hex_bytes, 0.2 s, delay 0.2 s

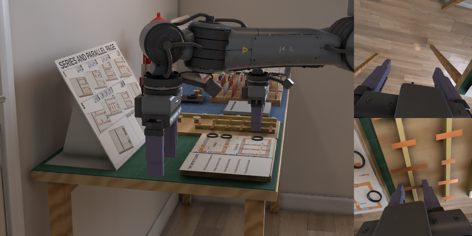R 236 430 1579, 0 100 0, 21 0 98, 40. L -25 319 936, 0 100 0, 20 0 98, 94. Base. Camera 466, 0 25 97, 100 0 0

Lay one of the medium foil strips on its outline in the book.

80A7D179C8008008009AA800800800800800800000800800800
